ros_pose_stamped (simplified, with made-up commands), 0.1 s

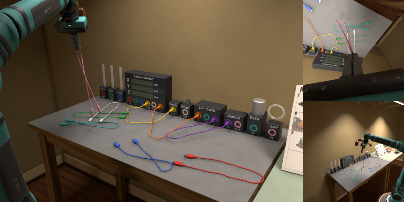R 398 369 388, 20 28 -94, -82 57 0, 2. Camera 23 -783 561, 50 80 -34, 84 -54 -3
pose: {position: {x: 0.3978, y: 0.3686, z: 0.3881}, orientation: {x: -0.455, y: 0.873, z: 0.082, w: 0.155}}
gripper: {position: 0.0023}

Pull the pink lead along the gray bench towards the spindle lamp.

pose: {position: {x: 0.3980, y: 0.3686, z: 0.3898}, orientation: {x: -0.455, y: 0.873, z: 0.082, w: 0.154}}
gripper: {position: 0.0000}
